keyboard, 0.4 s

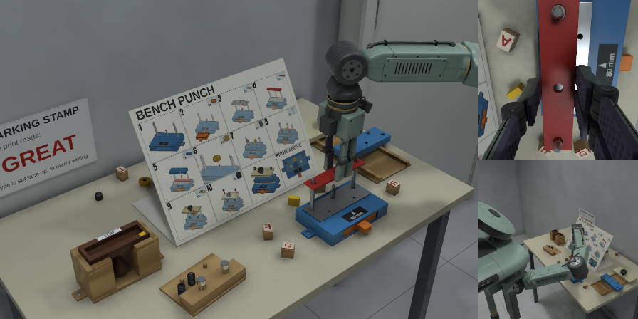R 205 735 1079, 0 100 0, 62 0 -79, 31. Base. Camera 1657, 0 55 83, 100 1 0

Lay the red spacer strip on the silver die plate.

> f41 x11
